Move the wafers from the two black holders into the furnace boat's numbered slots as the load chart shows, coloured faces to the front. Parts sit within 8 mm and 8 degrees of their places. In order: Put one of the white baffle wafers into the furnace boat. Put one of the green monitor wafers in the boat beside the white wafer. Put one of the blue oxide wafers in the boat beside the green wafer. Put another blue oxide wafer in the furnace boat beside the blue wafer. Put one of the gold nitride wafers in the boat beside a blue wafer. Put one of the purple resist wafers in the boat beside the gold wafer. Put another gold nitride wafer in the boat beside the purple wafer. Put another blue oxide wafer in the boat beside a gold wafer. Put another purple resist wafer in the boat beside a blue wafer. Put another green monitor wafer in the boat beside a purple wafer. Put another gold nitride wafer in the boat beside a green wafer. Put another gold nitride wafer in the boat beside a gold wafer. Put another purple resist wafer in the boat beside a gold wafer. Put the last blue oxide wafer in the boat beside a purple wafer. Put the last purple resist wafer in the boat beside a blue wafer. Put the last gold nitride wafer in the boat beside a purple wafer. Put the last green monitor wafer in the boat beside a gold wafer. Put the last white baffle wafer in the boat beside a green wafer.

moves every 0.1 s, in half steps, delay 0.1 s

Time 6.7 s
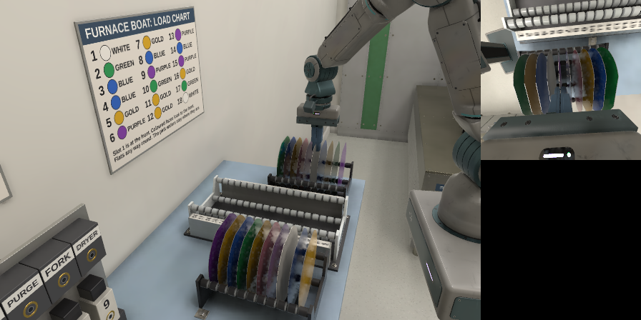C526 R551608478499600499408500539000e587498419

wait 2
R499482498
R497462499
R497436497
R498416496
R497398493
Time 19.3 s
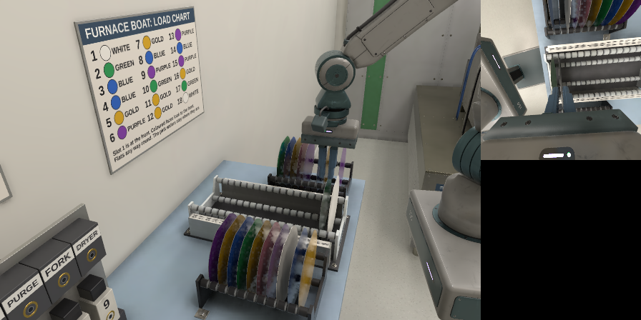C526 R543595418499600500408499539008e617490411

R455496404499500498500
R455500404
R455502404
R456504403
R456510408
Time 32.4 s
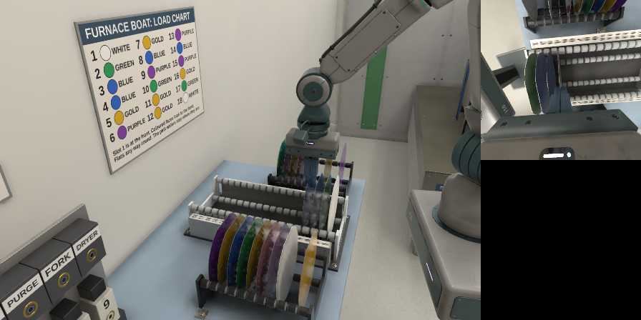C526 R537606427499600500408499539000e602492408

hold
R500504500500500500510
R500504500500500500509
hold
hold
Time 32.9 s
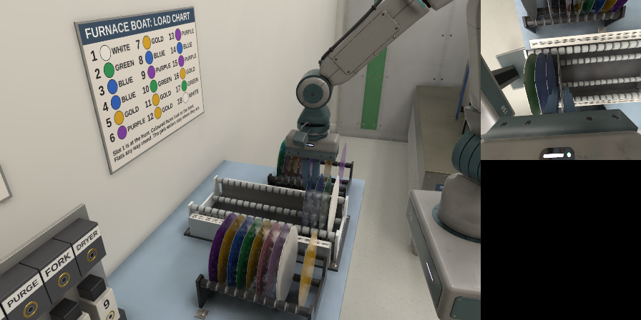C526 R537607427499600500408499539008e601492408

hold
hold
R500474500
R500448496
R494436472
R489444441
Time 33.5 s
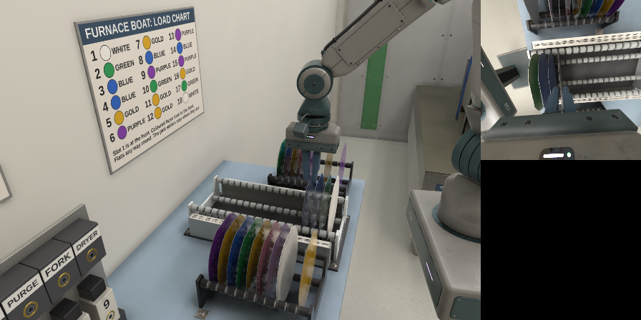C526 R537600426499600500408499539008e605491409

R483464413
R481482401499500498500
R481494395
R477498392
R479502391
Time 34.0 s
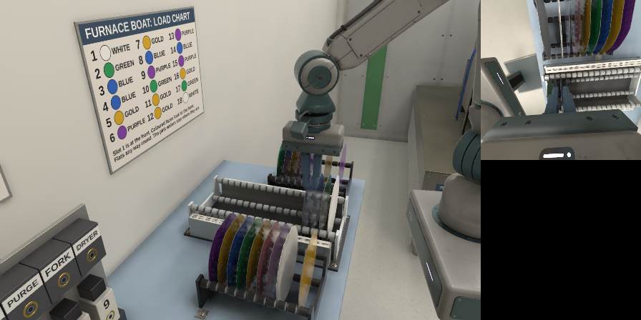C526 R533594403499600500408499539008e608491406

R481506395
R481510399
R482512407497500499500
R486518425
R490522448
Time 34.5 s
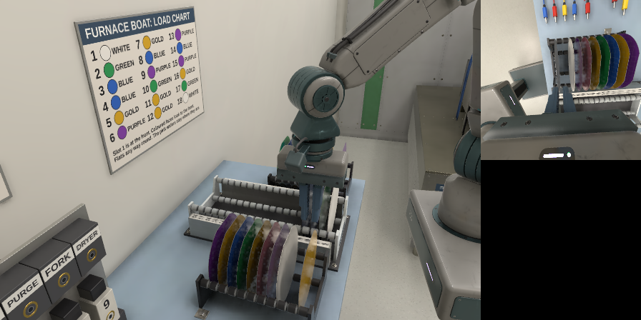C526 R528595378500600500408500539008e601493398

R496520471
R499512487e495504485
hold
R500502500
hold
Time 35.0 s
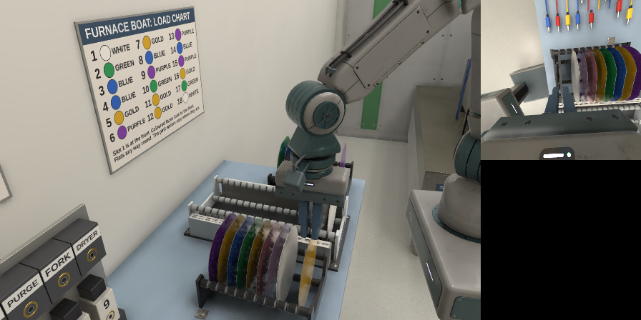C526 R527599372500600499408500539008e598495393

hold
hold
R501520502
R501540502
R501544502
R500530500
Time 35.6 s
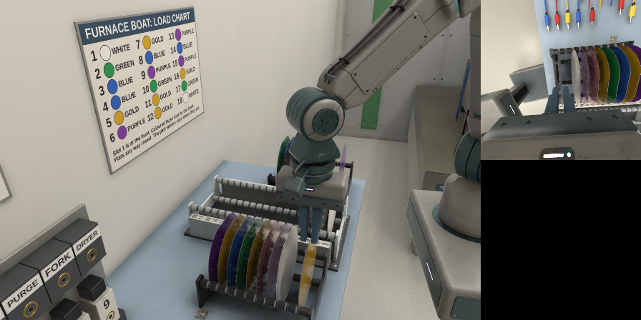C526 R527603373500600499408500539008e596496392

R501514502
hold
R500500500
R500500500500500500492
hold
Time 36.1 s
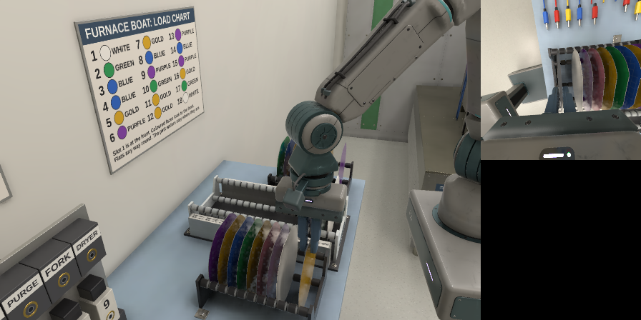C526 R527607373500600499408500539008e594497391

R500500500
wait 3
R501482502
R502462505
R506432513
R509412520
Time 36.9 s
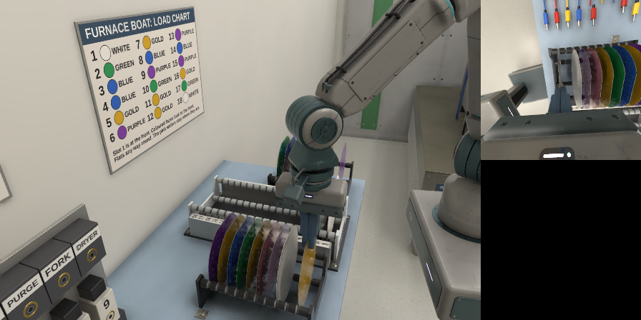C526 R527603373500600499408500539000e596496392

R512396527
R513388534
R512390545
R508396558
R502416578
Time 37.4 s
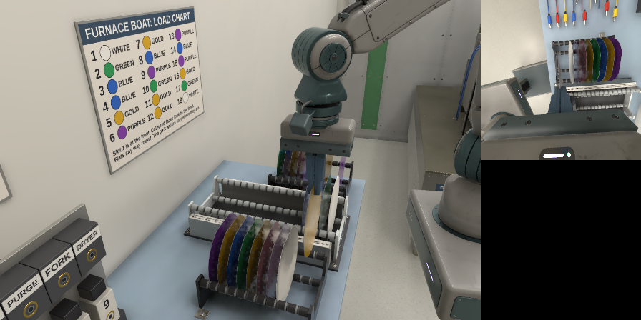C526 R530578381499600499408500539000e609491402

R497436596
R493468611502500499500
R491494616
R495526614
R499552606501500502500
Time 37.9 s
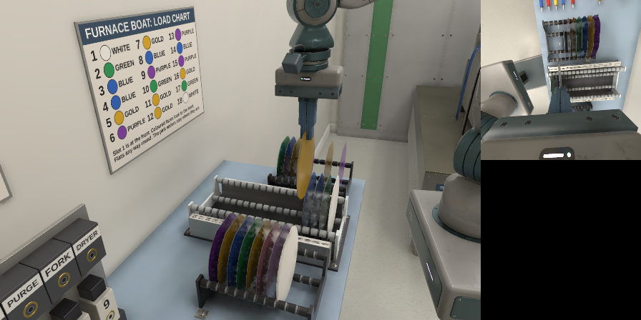C526 R529565405500600500408500539000e614490409

R509578588
R515594568
R515602548
R514600535
R511584524
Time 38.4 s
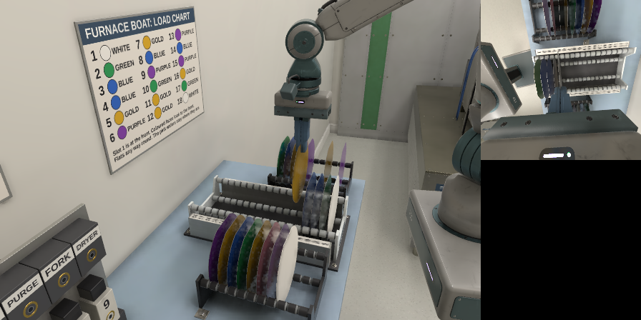C526 R531584425499600500408499539000e609491409

R508564512
R502540504
R501522502
hold
hold
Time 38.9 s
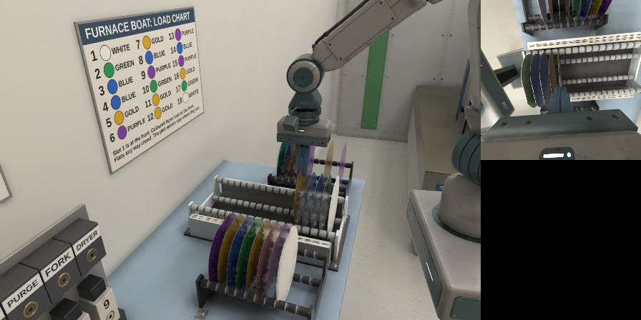C526 R533599428499600500408499538000e602492408

hold
R500518500
R501534502
R501536502e476508487
R500524500e483506488
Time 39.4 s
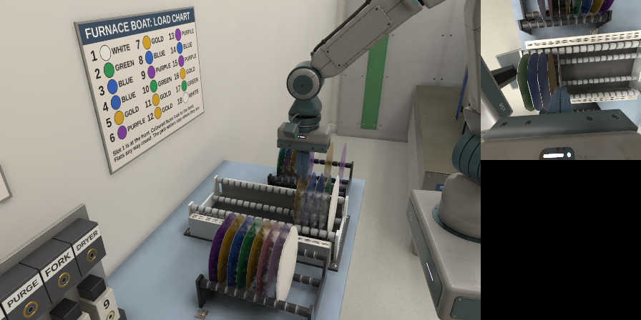C526 R533604429499600500408499539000e600493408

R502512499e490502493
Re498500501
hold
hold
R501504502502500499510
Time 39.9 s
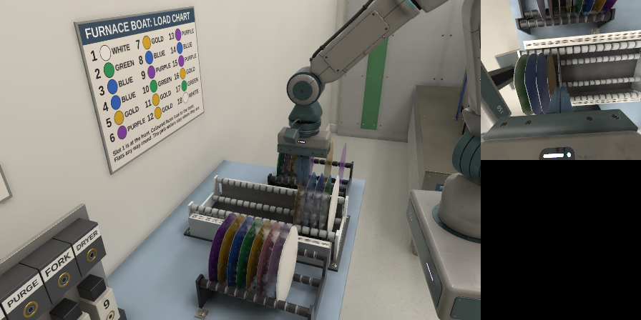C526 R533606428499600500408499538000e598494406

R501504502502500499509
hold
hold
R500498500
hold
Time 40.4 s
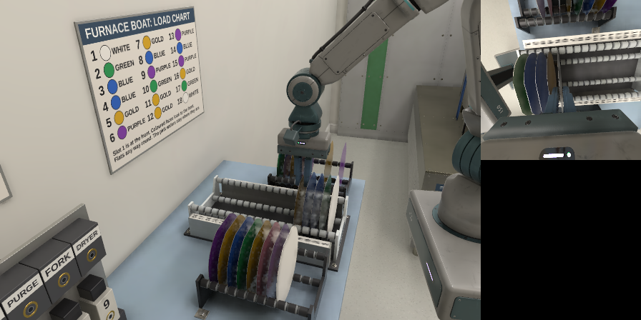C526 R533606428499600500408499538008e597494406

hold
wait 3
R500474500
R502448504
R519436522
R538444546
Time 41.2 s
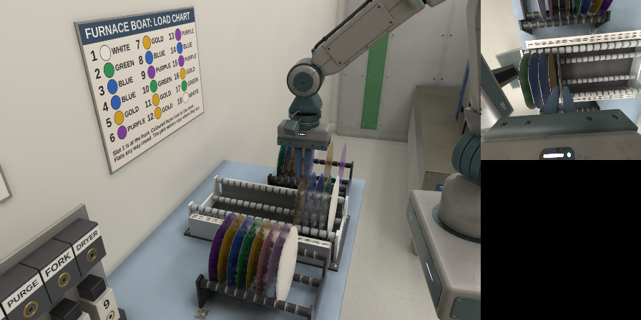C526 R533599429499600500408499538008e601493407

R557462568
R567480580
R568494583
R569498585
R570500587
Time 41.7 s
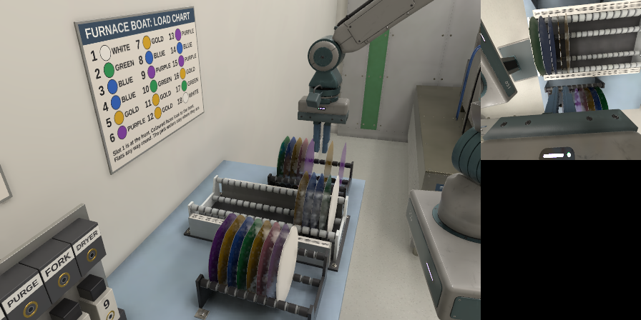C526 R548593447499600500408499538008e615490413

R572504586
R568510581500502500500
R562516573
R548522557
R533526540
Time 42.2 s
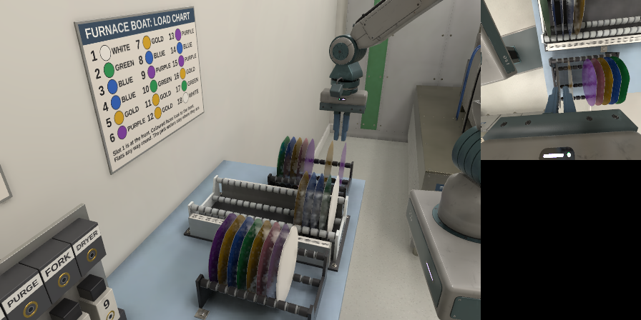C526 R565595467499600500408499539008e619490416

R516524521
R507516510
hold
hold
hold
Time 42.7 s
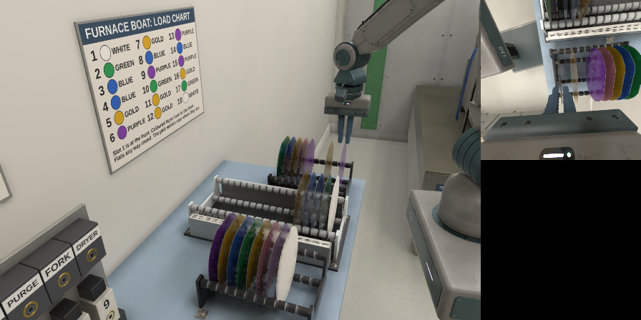C526 R568600471499600500408499539008e614490417

R503510501
R503520503499498498500
R503532503
R501536502
R500532500
R500522500
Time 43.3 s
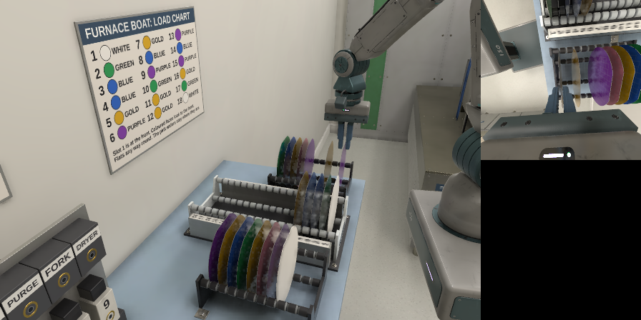C526 R568605471500600499408500538008e608491417

hold
hold
R500500500
R500500500502500499492
hold
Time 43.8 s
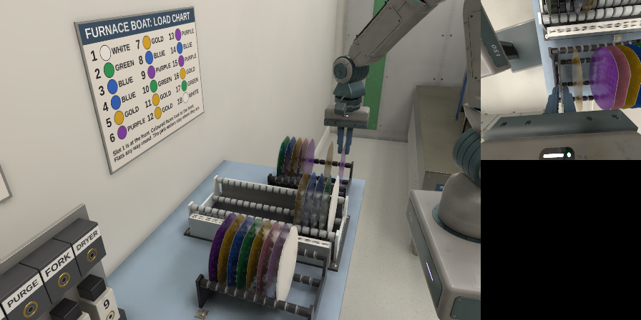C526 R568608471500600499408500538008e606492418

hold
hold
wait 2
R499484498
R498464495
R494436487
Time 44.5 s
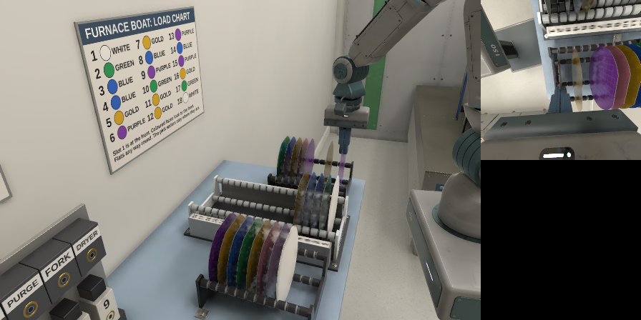C526 R568607471500600500408500539000e607492418

R491418480498500501500
R488402474
R486396469
R480394465
R471398460
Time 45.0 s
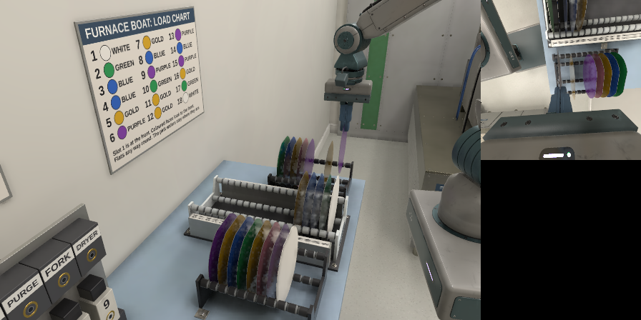C526 R566586466500600500408500539000e627489417

R457410454
R441424448
R423448442
R410472442
R405498440
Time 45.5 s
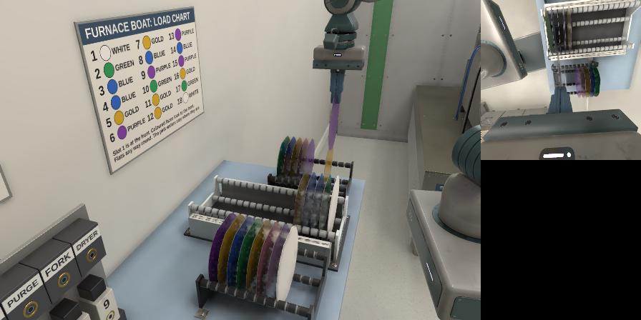C526 R555565455500600501408500539000e631490416

R408520438
R422544439499500503500
R434564442
R456584447
R470596454
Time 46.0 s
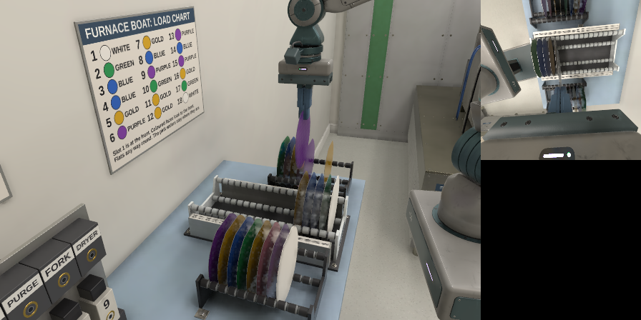C526 R534571440499600500408499539000e613490412

R484600464
R490594474
R494580483e459510481
R499562492
R500538496
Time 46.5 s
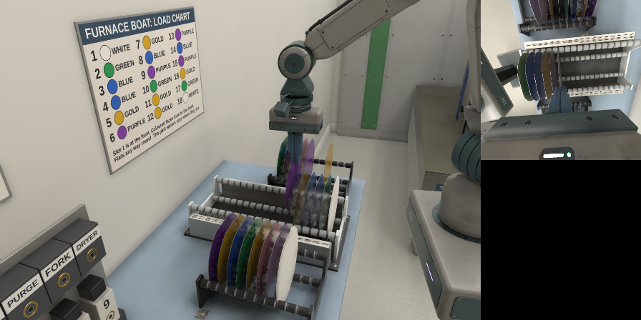C526 R528594431499600500408499539000e601493408

R500520500
hold
hold
hold
hold
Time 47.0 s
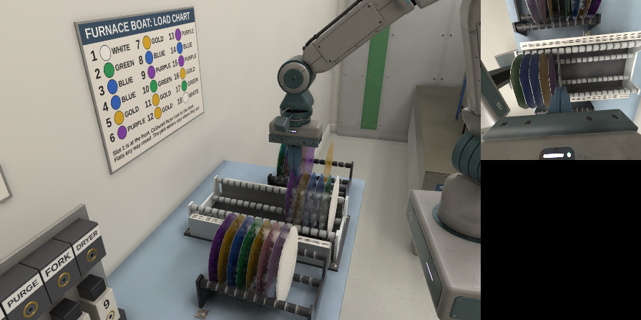C526 R528600430499600500408499539000e597494407

R501516502502502499500
R502532504
R501536502
R501526502
hold
R500504500
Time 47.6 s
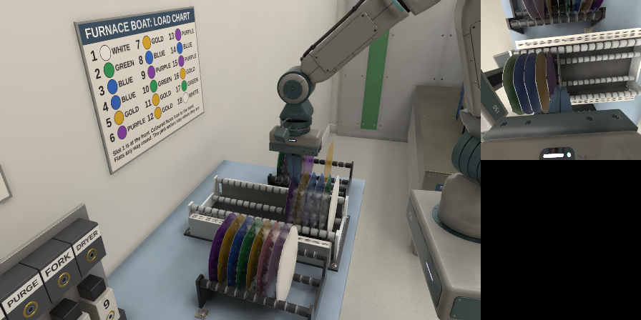C526 R528606431499600500408499539000e594495406

hold
hold
R501504502500500500510
R501504502500500500509
hold
hold
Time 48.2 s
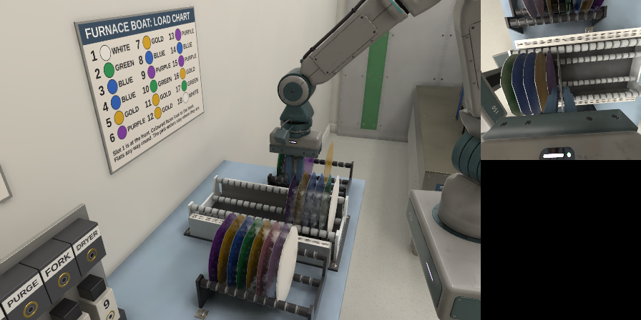C526 R528606431499600500408499539009e593495406

hold
hold
R500474500
R502448504
R516436521
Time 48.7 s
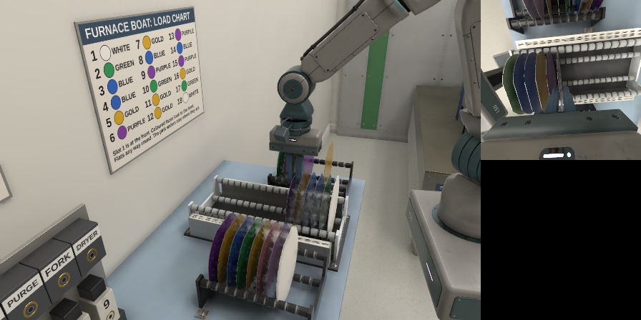C526 R528603431499600500408499539008e594495407

R534444546
R547462571
R558480584
R561492587
R562496588499498498500
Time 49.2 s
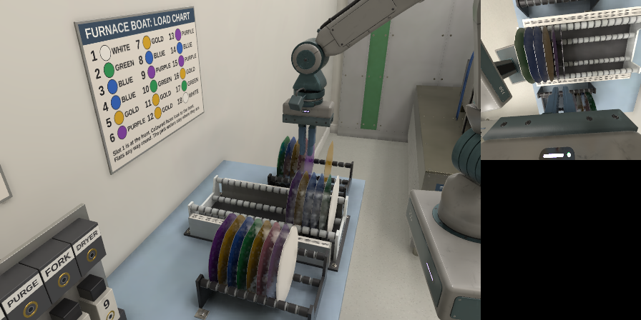C526 R539593446499600500408499539008e606491411

R562500588
R562504588
R559510583500500500500
R555516578
R541524561
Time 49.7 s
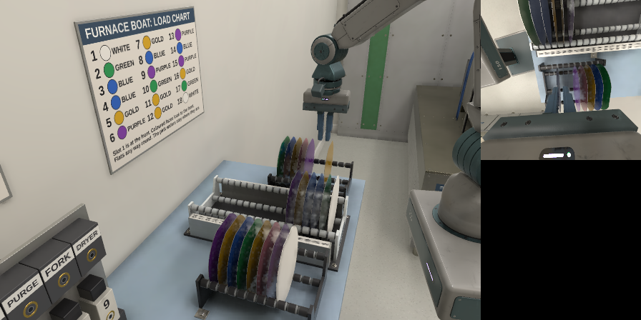C526 R554594467499600499408500538008e609491416

R528528542
R516522521
R509514509
R501506502
hold
